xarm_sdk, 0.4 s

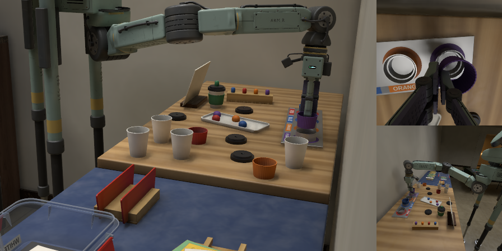R 848 -51 81, -1 -12 -99, 0 -99 12, 1. Base. Camera 917 -1405 445, -28 91 -30, 95 30 3
arm.set_servo_cartesian([848.2, -51.5, 81.2, 173.0, 0.3, 0.1])
arm.set_gripper_position(10)
base.move(0.0, 0.0, 0.0)

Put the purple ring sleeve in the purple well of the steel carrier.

arm.set_servo_cartesian([849.3, -51.8, 75.1, 172.9, 0.1, 0.1])
arm.set_gripper_position(0)
base.move(-0.1, 0.0, 0.0)
